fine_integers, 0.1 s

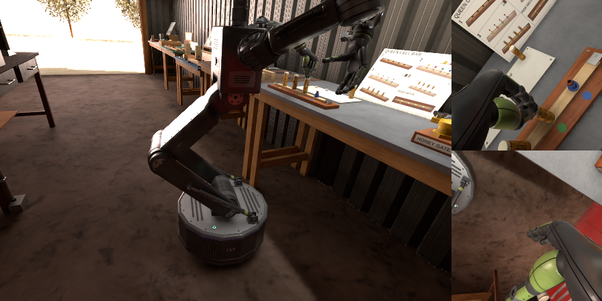R 288 -307 1011, -87 -17 -47, 50 -30 -81, 96, tips 15 -12 123, 21 106 124, 4 106 125, -13 107 122, -28 104 102. L 442 126 944, 4 3 -100, -99 15 -3, 0, tips 15 -43 124, 24 -50 125, 7 -50 125, -10 -40 63, -21 -39 57. Base. Camera -233 -1052 1132, 19 87 -45, 98 -19 5
28791,-30721,101096,-18237,-14752,12407,9600,1495,-1204,12306,2111,10565,12424,395,10633,12532,-1255,10669,12163,-2815,10436,10223,44168,12556,94352,-20238,23427,-11,0,1518,-4335,12390,2387,-5009,12508,650,-5031,12493,-1005,-3990,6348,-2139,-3912,5712,0,0,0

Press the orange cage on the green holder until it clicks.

28735,-30732,101106,-18239,-14744,12424,9600,1492,-1200,12307,2112,10562,12425,393,10631,12533,-1256,10666,12164,-2815,10434,10224,44072,12573,93292,-20257,23434,35,17,1518,-4835,12190,2287,-4709,12408,550,-4831,12393,-1005,-3990,6048,-2034,-4008,5528,7,-9,0
